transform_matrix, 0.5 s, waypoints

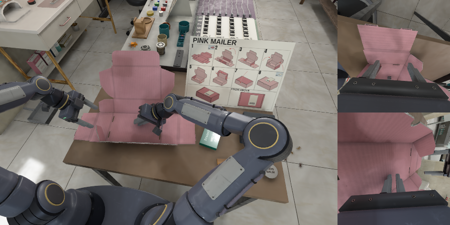R 427 10 20, -2 73 -68, -13 67 73, 11. L 407 200 55, 15 -46 -88, 98 15 9, 79. Base. Camera 49 -205 677, 56 12 -82, 16 -99 -3
right matrix: -0.992 -0.126 -0.021 0.427 -0.101 0.672 0.733 0.010 -0.078 0.729 -0.680 0.020; gripper: 0.011
left matrix: -0.091 0.985 0.148 0.407 0.878 0.150 -0.455 0.200 -0.470 0.089 -0.878 0.055; gripper: 0.079
base: 0.000 0.000 0.000

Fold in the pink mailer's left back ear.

right matrix: -0.992 -0.123 -0.025 0.425 -0.104 0.687 0.719 0.010 -0.071 0.716 -0.695 0.006; gripper: 0.014
left matrix: -0.092 0.968 0.234 0.475 0.878 0.190 -0.440 0.196 -0.470 0.164 -0.867 0.037
